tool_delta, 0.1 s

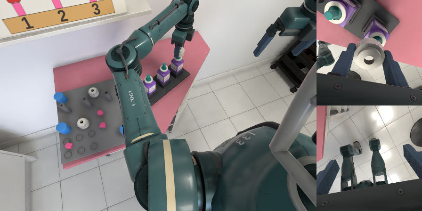R 362 348 352, 0 100 0, 100 0 4, 110. L 98 519 524, 0 100 -1, 42 1 91, 46. Base. Camera 705, 1 90 44, 100 -1 0

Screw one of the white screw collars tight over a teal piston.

R500500500 L504515518498501499489 B500500500
